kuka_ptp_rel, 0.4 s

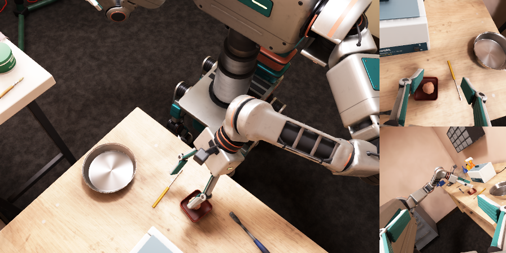R joints 28 30 31 135 -95 108 -25, 375 -240 1183, 21 97 -7, 89 -22 -40, 144. L joints 82 48 -66 115 -146 98 11, 633 211 984, 53 -19 -83, -38 -93 -3, 87. Torso joints 240. Camera 842 351 1744, -40 -28 -87, -63 77 5

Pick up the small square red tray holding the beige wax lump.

L: PTP_REL {A1 -2.96, A2 5.11, A3 0.77, A4 5.67, A5 -3.14, A6 0.62, A7 7.37}
L: GRIP(100.0)
